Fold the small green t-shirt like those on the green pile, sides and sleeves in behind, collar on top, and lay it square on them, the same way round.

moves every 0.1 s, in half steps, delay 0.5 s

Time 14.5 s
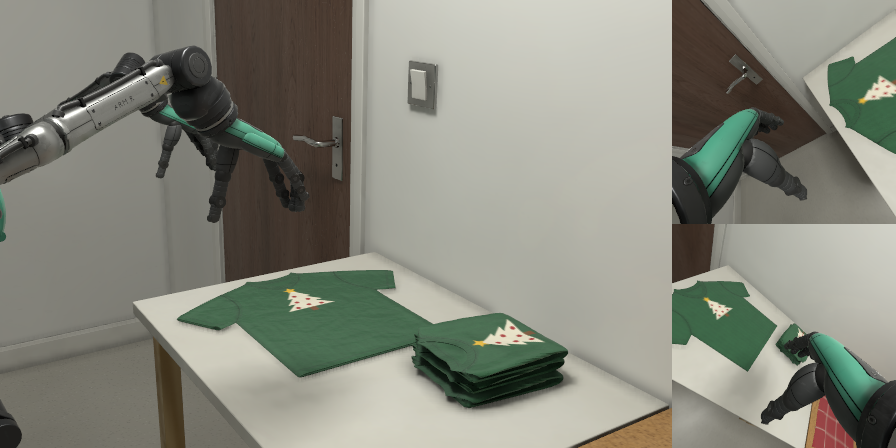C517 R471574507500600499582501558096t515488623i521606624m504606625r487607622l472604602e404550427 L425590630500600500419500442096t515512623i521394624m504394625r488393622l472396602e334579644

hold
B502496500
B506487499
R503502498 B511475497
B516463495
L510500493 B521454495
B524447494
B526444494
B526444494
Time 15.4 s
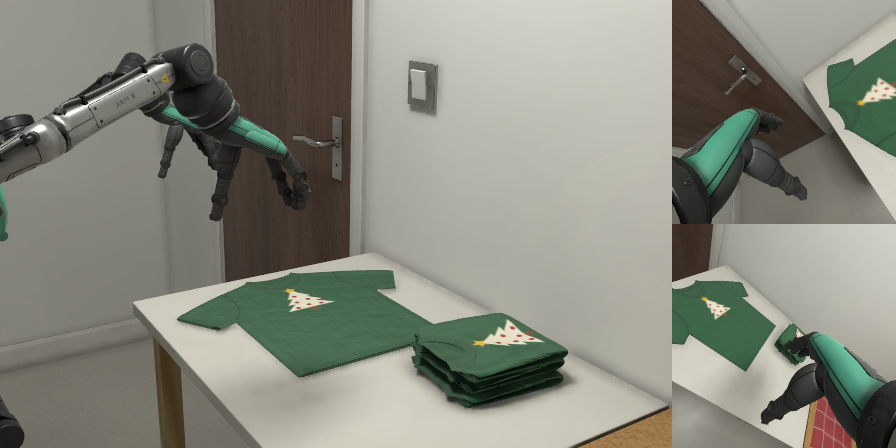C517 R477574503500600499582501557096t515488623i521606624m504606625r487607622l472604602e409550424 L431589627500600500418500442096t515512623i521394624m504394625r488393622l472396602e339579641

B524447494
B521452494
B517461496
B513472497
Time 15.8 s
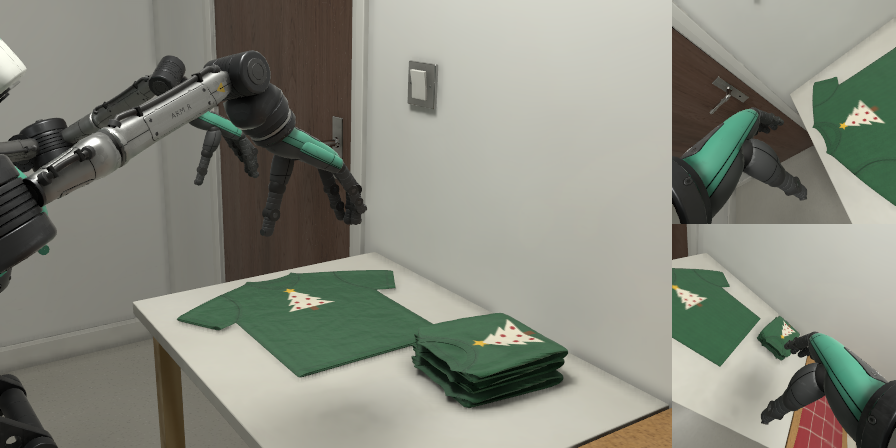C517 R497574489500600499583501556096t515488623i521606624m504606625r487607622l472604602e428550410 L453590613500600500417500444096t515512623i521394624m504394625r488393622l472396602e362579628

B507484498
hold
hold
hold
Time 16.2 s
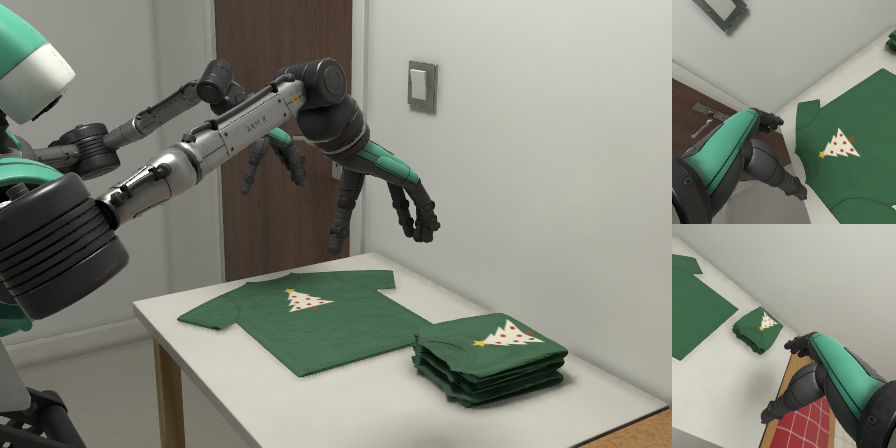C517 R516575474499600499584501555096t515488623i521606624m504606625r487607622l472604602e446550397 L474590599499600501416500445096t515512623i521394624m504394625r488393622l472396602e383579616

hold
hold
hold
hold
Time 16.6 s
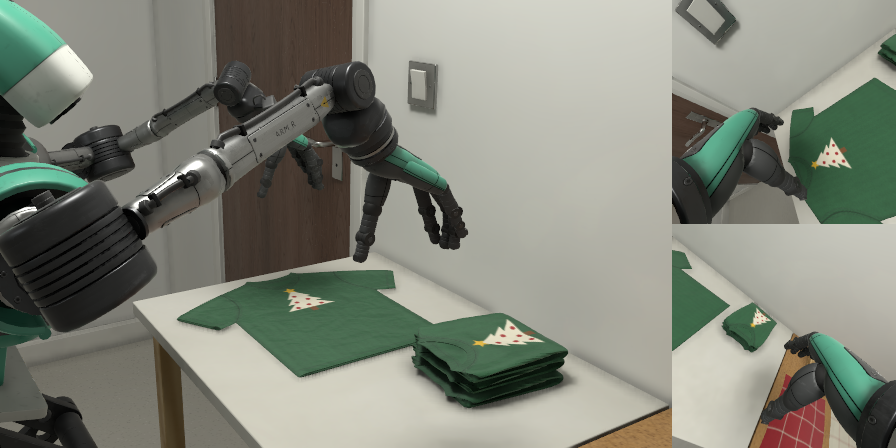C517 R519574471500600499584501555096t515488623i521606624m504606625r487607622l472604602e449550394 L478589597499600501416500445096t515512623i521394624m504394625r488393622l472396602e388579614

hold
hold
hold
R492508520t500505501i500495501m500495500r500495500l500497502 L493506500t500495501i500505501m500505500r500505500l500503502
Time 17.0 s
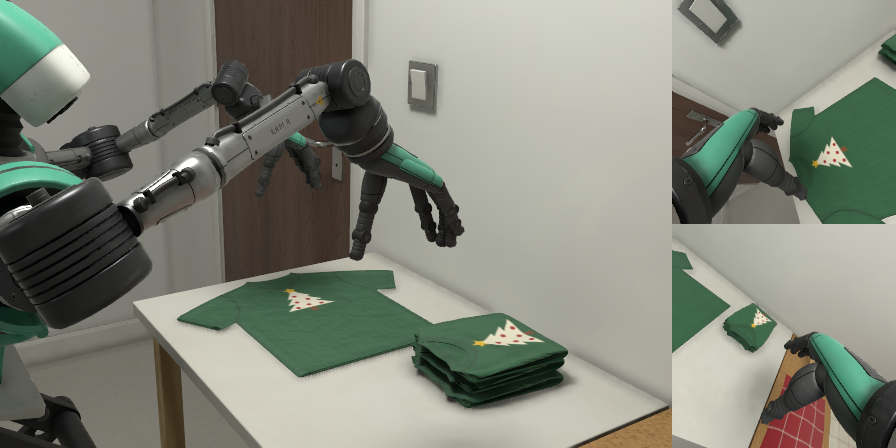C517 R519575471499600499584501555096t515488623i521606624m504606625r487607622l472604602e449550394 L478590596499600500416500445096t515512623i521394624m504394625r488393622l472396602e387579614

R483516545t500510501i500490501m500489500r500490500l500492504 L482514503t500490501i500510501m500511500r500511500l500508504
R476522559t500511501i500488501m500488500r500488500l500491504 L476520505t500489501i500512501m500512500r500512500l500509504
R475526565t500512500i500488500m500488500r500488500l501492504 L473522507t500487500i500512500m500512500r500512500l501508504
R475530568t500512500i500489500m500488500r500488500l501494503 L472526506t500488500i500511500m500512500r500512500l500506503
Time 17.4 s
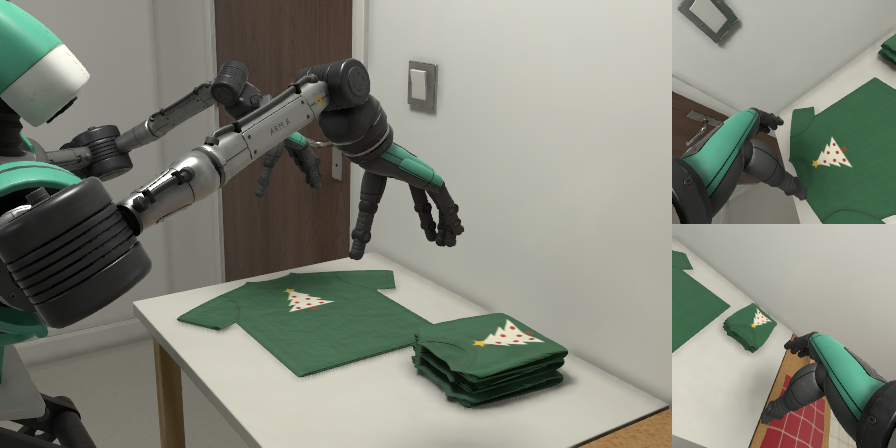C517 R519574471500600499584501555096t515488623i521606624m504606625r487607622l472604602e449550394 L478589597500600500416500445096t515512623i521394624m504394625r488393622l472396602e387579614

R473534569t500505500i500498500m500499500r500494500l500495502 L471528504i500504500m500502500r500506500l500506502
R471538573t501517500i500492500m500495500r500495500l500493502 L471532504t500498500m500501500r500501500l500507502
R471542576t500503500i500497500l500499500 L471534504500502500500t500498500i500501500m500501500r500502500l500504501
R471546576503502500500t500512500i500494500l500500499 L472536506t500485499i500508500m500506500
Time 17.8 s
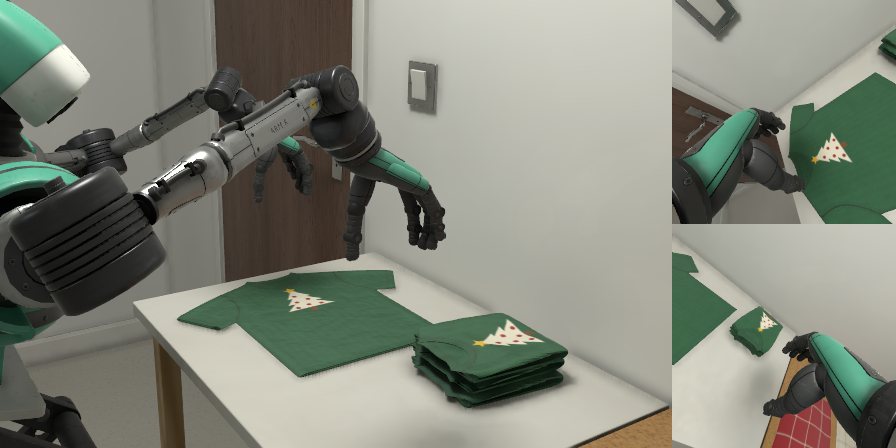C517 R514580484500600499584501554074t515502624i521590626m504591625r488592622l472594607e452546397 L472594598500600501416500445073t515497624i521410626m504409625r488408622l472405607e383582616

R472548574t499495500i500501500l499502499 L472538506t500499500i500501500m500502500r500502500l499496499
R474552570l500498500 L474540504t500496500i500503500m500502500r500501500l499497498
R475556565l499503499 L474542504t500507500i500498500l499497499
R479558560e533484565 L475542503l500498499
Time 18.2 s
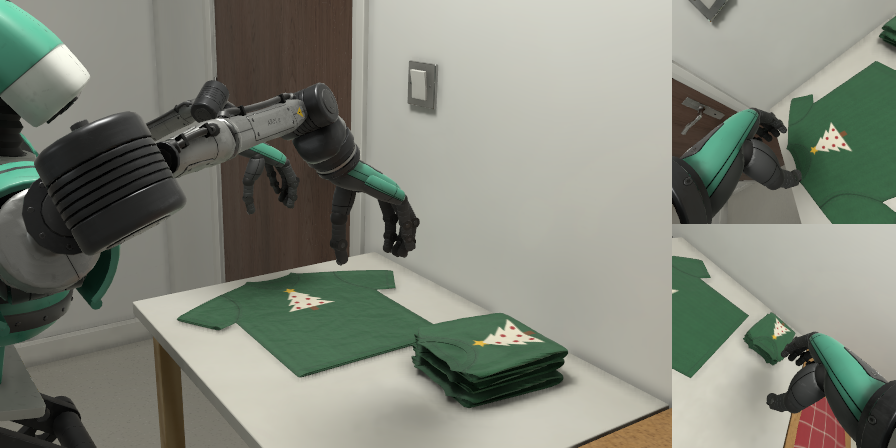C517 R508589500500600499584501554056t516514625i521583626m504585625r488585622l473585610e456535406 L466601598500600501416500446063t515491624i521413626m504412625r488413622l473416611e375585618

R481558556e544508557 L478542504
R482560550e550526548 L482544503500502500500
R484560543e550536542 L484544502
R487558534e547544535 L486542501
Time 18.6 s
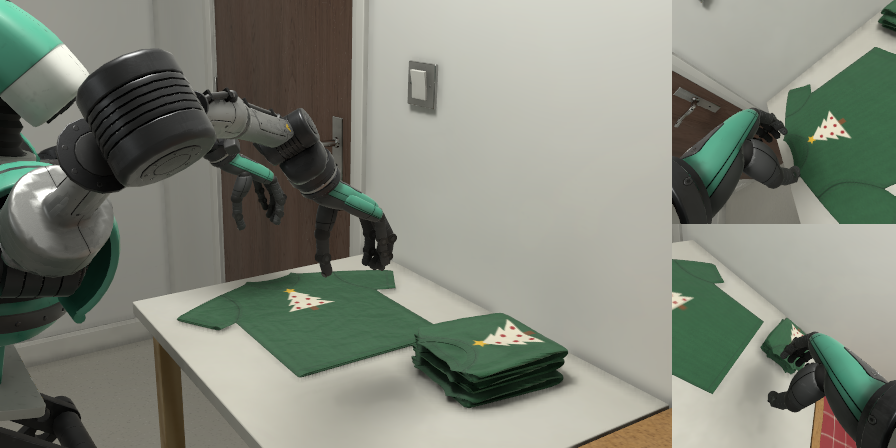C517 R503599513499600499584501554059t515510625i521584626m504585625r488585622l474581611e461525421 L461609599500600501416500446056t515487624i521417626m504415625r488415622l473416611e367589619

R490558530e545550532 L488540501
R490556524502502499500e538548529 L491540501
R492554520e532544527 L494538502
R495550516e527542520 L496534501
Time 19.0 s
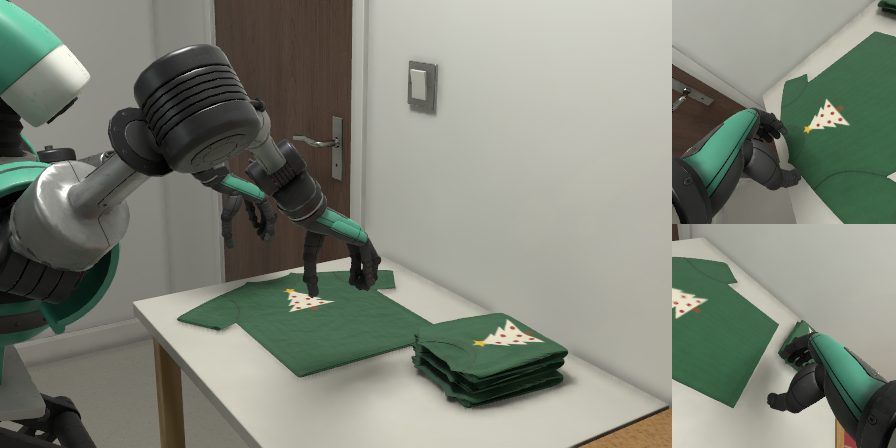C517 R499612525500600499584501554060t515510625i521584626m504585625r488585622l473583611e471529433 L457619600500600501415500447060t515490624i521416626m504415625r488415622l473416611e360591619

R495546511e520532520 L496530501499502498500
R497540507e513520518 L497528500
R496534505e510518517 L497524500
R498520504e505508511 L499514498
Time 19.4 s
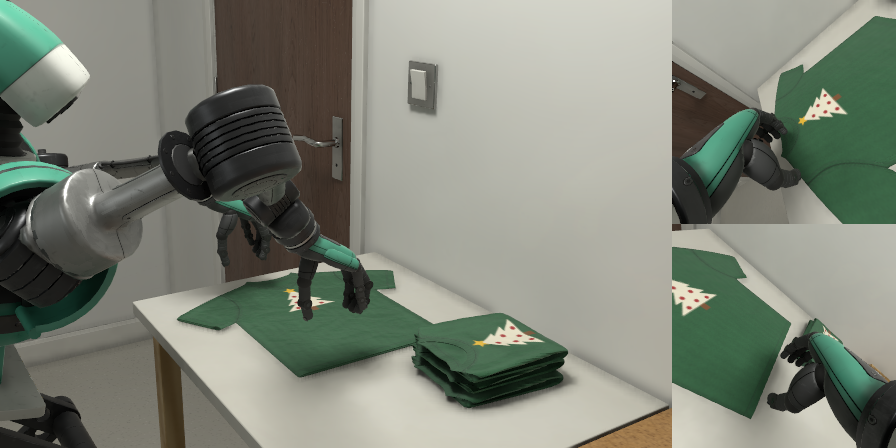C517 R497624530500600500585500553060t515510625i521584626m504585625r488585622l473583611e479539439 L455627600500600501415500447060t515490624i521416626m504415625r488415622l473416611e356593619

Re501500504
hold
hold
hold
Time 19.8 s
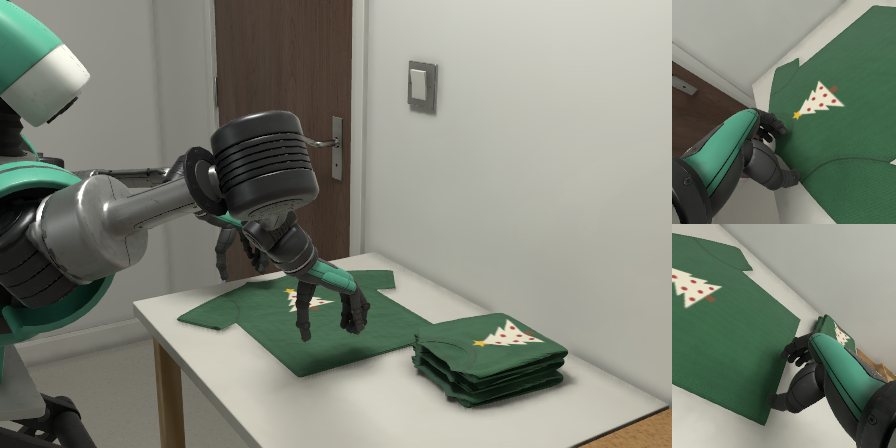C517 R496633532500600500585500553060t515510625i521584626m504585625r488585622l473583611e483545443 L455633600500600500415500448060t515490624i521416626m504415625r488415622l473416611e354594618

R499506498 L500504500
R497512500 L498512501
R496518498 L498518501
R496520498 L498520501
R494520499 L500520500
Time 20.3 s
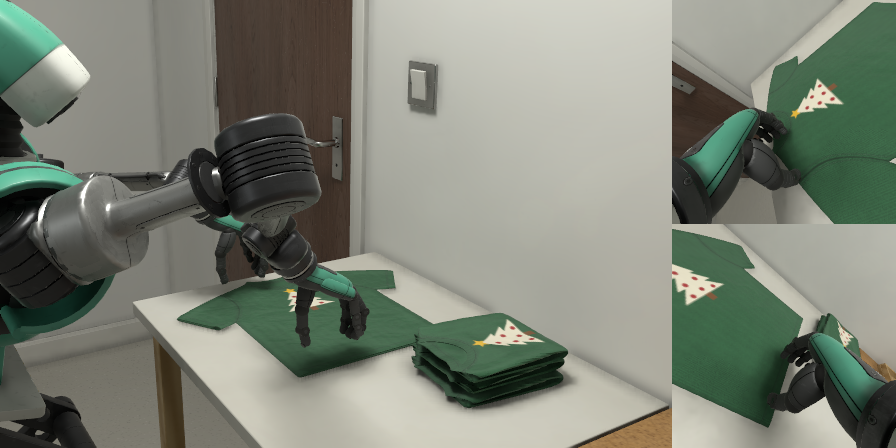C517 R496634532500600500585500553060t515510625i521584626m504585625r488585622l473583611e483545444 L455634600500600500415500448060t515490624i521416626m504415625r488415622l473416611e354595618

R494520499500502500500 L498520501
R496518498 L497518500
R497514500 L497514500
R497508500 L500508500
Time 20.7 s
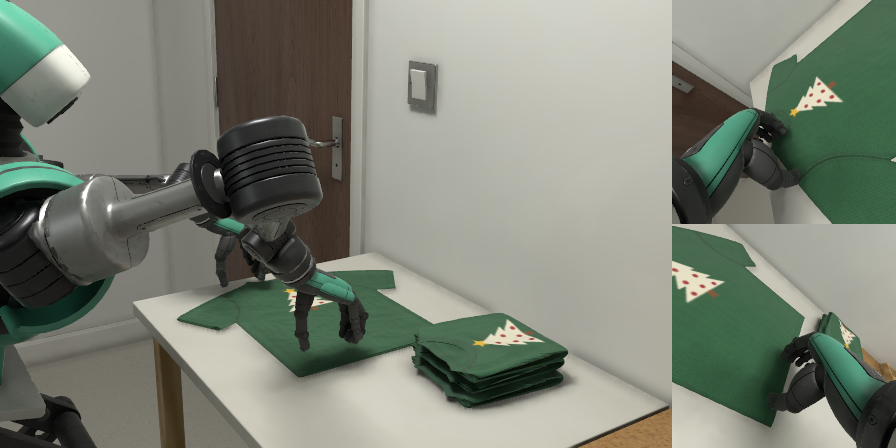C517 R496637532500600500585500553060t515510625i521584626m504585625r488585622l473583611e484546445 L454637600500600500415500448060t515490624i521416626m504415625r488415622l473416611e353596618

hold
hold
hold
R500502500 L500502500
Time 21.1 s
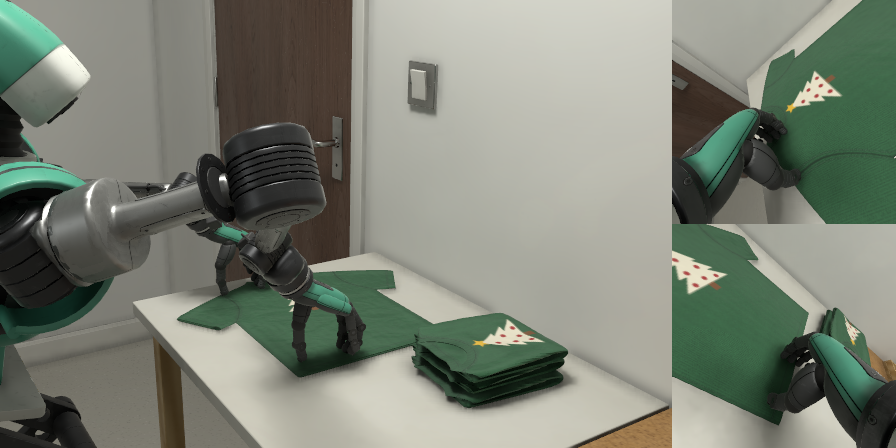C517 R495641532500600500585500552060t515510625i521584626m504585625r488585622l473583611e484548446 L454641601500600500415500447060t515490624i521416626m504415625r488415622l473416611e353597617

R500504500 L500504500
R500504500 L500506500
R500504500 L499508498i500500499
hold
R500504500t501499500 L500508500
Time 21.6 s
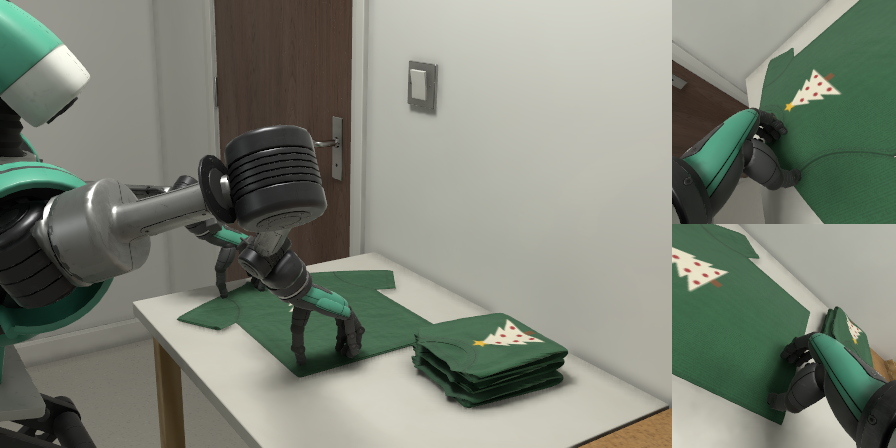C517 R495642532500600500585500552060t515510625i521584626m504585625r488585622l473583611e485548447 L454642601501600500415501448060t515491624i521416626m504416625r488415622l473416611e352597617

hold
Li500500501
Rt501502500i500498500m500497500r500497500l499505498 Lt500496501i500504501m500502501r500503500l499496499
Rt500504500i500496500m500495500r500495500l499502498 Lt500494500i500506500m500505500r500505500l499498499
Rr500495500 Li500505500r500505500l499498499
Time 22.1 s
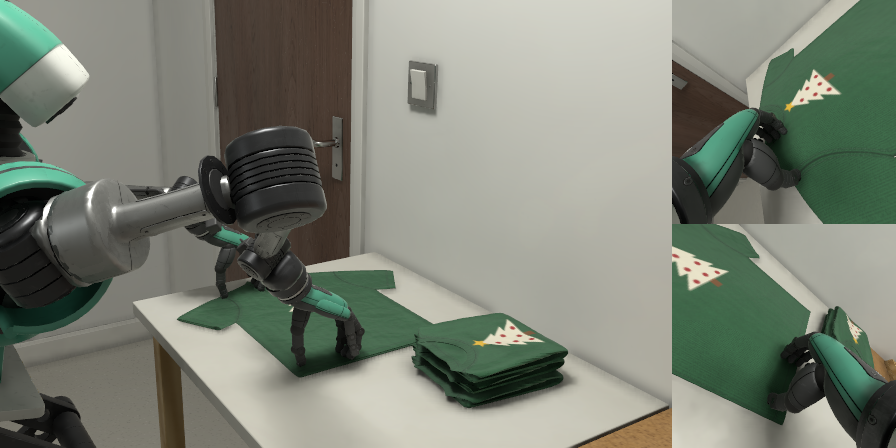C517 R495642532500600500585500552060t514510625i521584626m504585625r488585622l473583611e485549447 L454642601501600501415501448060t515491624i521416625m504416625r488415622l473416611e353597617

Rt500505500i500495500m500495500r500495500 Li500505500m500505500r500505500l499499499
Ri500495500m500495500r500495500l500497500 Lt500495500i500505500m500505500r500505500l499497498
Rt500505500i500495500m500495500r500495500l500494500 Lt500495500i500505500r500505500l499497498
Ri500495500m500495500r500495500 Li500505500m500504500r500505500l499492498
Rt500504500i500494500m500495500r500495500l500496500 Lt500496500i500505500m500504500r500505500
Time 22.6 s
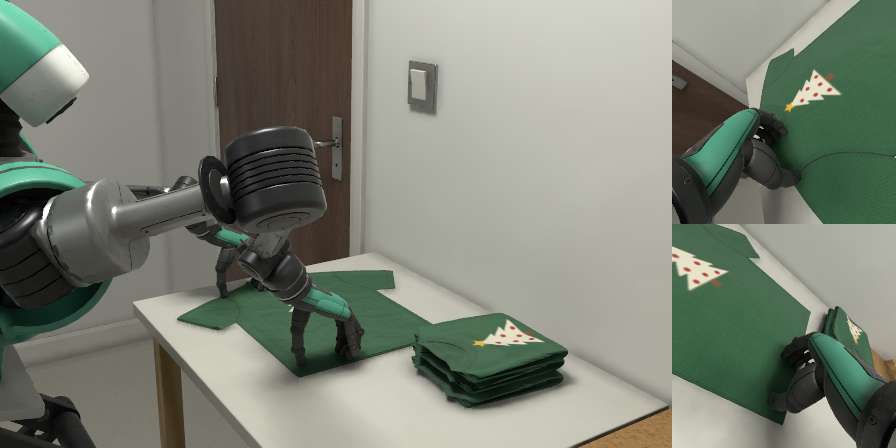C517 R495642532500600500585500552055t515511625i521581626m504581625r488581622l473584610e485549447 L454642601501600501415501448053t515488624i521420625m504420625r488419622l473417611e353597617

Rt500505500i500494500m500495500r500495500l500495500 Lt500496500i500505500m500504500r500505500
Ri500494500m500495500r500495500l500495500 Lt500495500i500505500m500504500r500505500
Rt500505500i500494500m500495500r500495500l500495500 Li500505500m500504500r500505500
Rt500505500i500494500m500495500r500495500l500495500 Lt501496500i500505500m500504500r500505500
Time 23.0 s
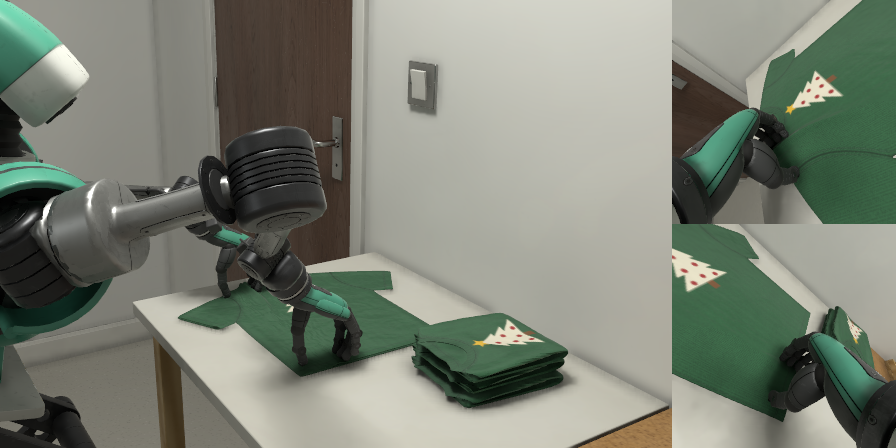C517 R495642532500600500585500552048t515514625i521577626m504576625r488575622l473580609e485549447 L454642601501600501415501448046t515485624i521424625m504424625r488424622l473417611e353597617

Rt500506500i500494500m500495500r500495500l500495500 Lt501496500i500505500m500504500r500505500
Rt500506500i500494500m500495500r500495500l500495500 Lt501496500i500505500m500504501r500505500
Rt500506499i500493499m500495500r500495500l500495500 Lt500496500i500505500m500504501r500505500
Rt500506499i500493499m500495500r500495500l500495500 Lt500496500i500505500m500504500r500505500
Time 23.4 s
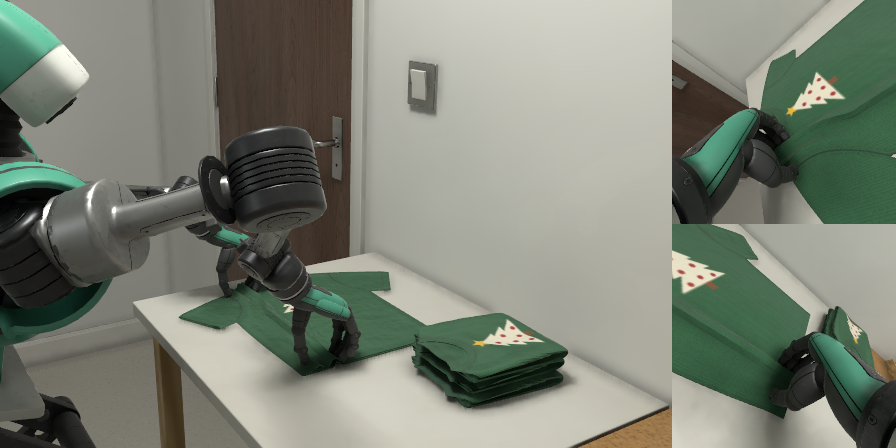C517 R495642532500600500585500552038t515518625i521570626m504570625r488569622l472575609e485549447 L454642601501600500415501448038t514482624i521429625m504429625r488431622l472410609e353597617

Rt500506500i500494500m500495500r500495500l500495500 Lt500496500i500505500m500505500r500505500
Ri500496500m500496500r500495500l500495500 Lt500496500i500506500m500505500r500505500
R502504499t500504500i500495500m500496500r500494500l500495500 Lt500496500i500506500m500504500r500505500
Rt500506500i500494500m500496500r500494500l500495500 Lt500496500i500506500m500505500r500505500
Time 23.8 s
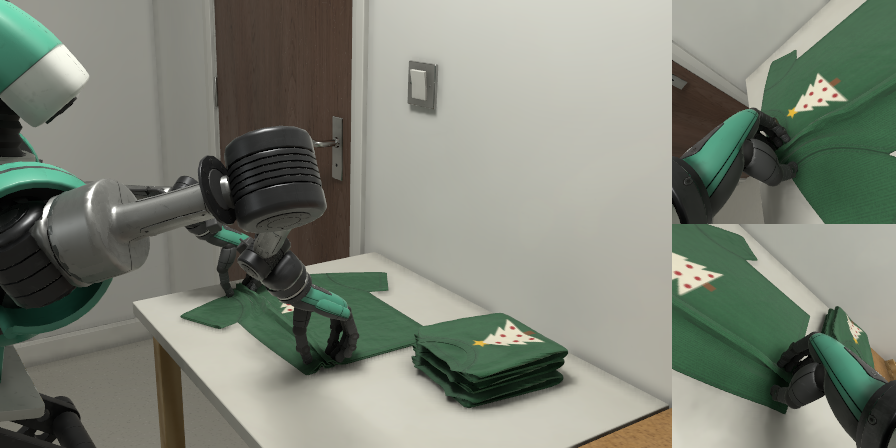C517 R495642532500600500585500552026t515523625i521563626m504564625r488563622l472568609e485549447 L454642601501600500415501448030t515479624i521434625m504434625r488437622l472410609e353597617

Rt500506500m500496500r500494500l500495500 Lt500495500i500506500m500505500r500505500
Rt500506500i500494499m500496500r500494500l500495500 Lt500495500i500506500m500505500r500505500
Rt500506499i500493498m500496500r500495500l501495500 Lt500495500i500507499m500505500r500506500
Rt500507499m500495500l501495500 L497510500t500495500i500507498m500505500
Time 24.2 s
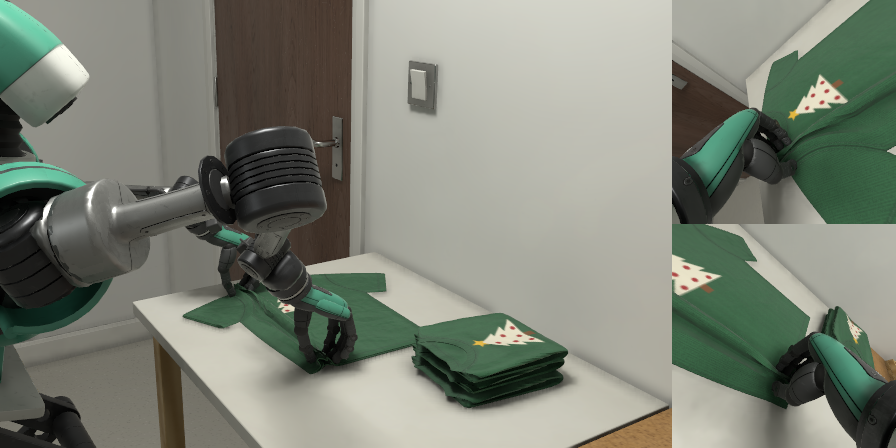C517 R495642532500600500585500552013t515529625i521556625m504557625r488556622l472561609e485549447 L454642601501600501415501448019t515475624i521441626m504440625r488444622l472410609e353597617

Rt500503500m500495500l500495500 Lt500494500m500505500
Ri499499500m500495500l500495500 Lt500494500i500504499m500505500
Rt501516495i499492497m500497498 Lt500497499i500501500m500501500
Rt503530488i498484493m501493495 Lt501484495i499508497m500504498
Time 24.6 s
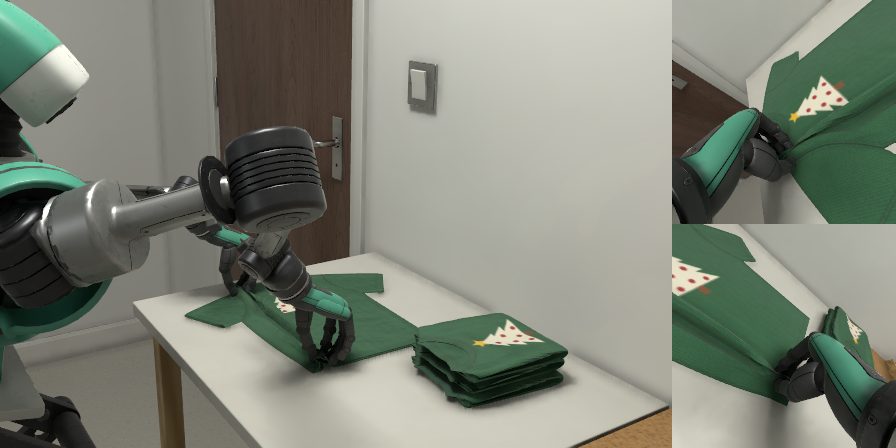C517 R495642532500600500585500552005t515533625i521552626m504553625r488549622l472556609e485549447 L454642601501600501415501448010t515471625i521447626m504445625r488449622l472410609e353597617

Rt505539481i497478490m501490494 Lt503471488i498516493m501508495l500501500
Lt504462482i497521490m501511494
Lt504463483l500502500
Lm500510495l500502501
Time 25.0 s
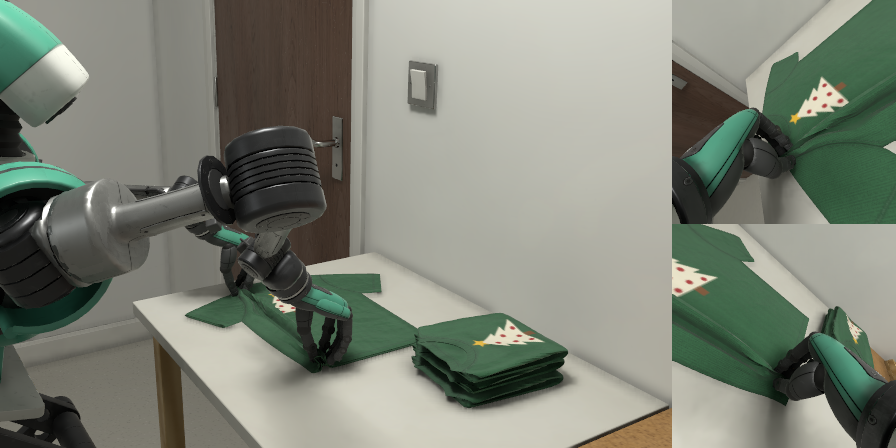C517 R495642532500600500585500552002t515533625i521551626m504549626r488547622l472550609e485549447 L454642600501600500415501448004t515469625i521450626m504450626r488453622l472410609e353597617

Rt505538481 Ll500503501
Lm499511495
Ll501500500
Lt504463482
